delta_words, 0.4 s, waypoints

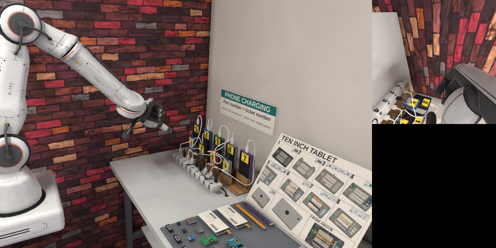R -81 436 1236, 73 56 40, -48 0 88, 22, tips 24 36 155, 24 97 157, 9 62 106, -14 57 94, -30 55 85. Base. Camera 662, 1 32 95, 100 -3 0

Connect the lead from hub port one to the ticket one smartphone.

R left 3 down 8 near 3 tipnear 1 tipleft 1t499500499i500500500m500500500r500499499l499501500 B500500500
